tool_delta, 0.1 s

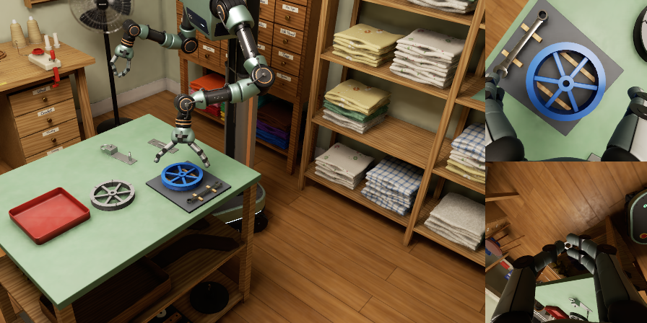R -584 949 2162, -34 93 -16, 92 36 15, 2, tips 0 -11 145, 12 9 147, -12 8 146. L -193 1004 1454, -3 93 -36, -100 0 9, 126, tips 0 98 130, 12 -97 132, -12 -97 132. Base. Camera 1087, 2 56 83, 100 -4 0

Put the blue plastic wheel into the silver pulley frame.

R500500500500500500498t500505498i500497499m500495498 L491501523499500500500t500500500i500500500m500500500
